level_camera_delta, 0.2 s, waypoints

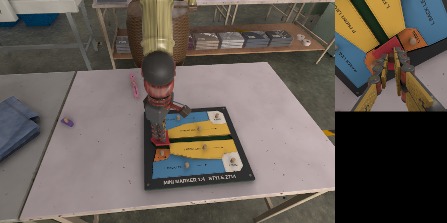R -20 531 355, 0 100 0, -42 0 -91, 11. Base. Camera 1401, 1 76 65, 100 -1 0

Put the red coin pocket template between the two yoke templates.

R500511500499502500490 B500500500
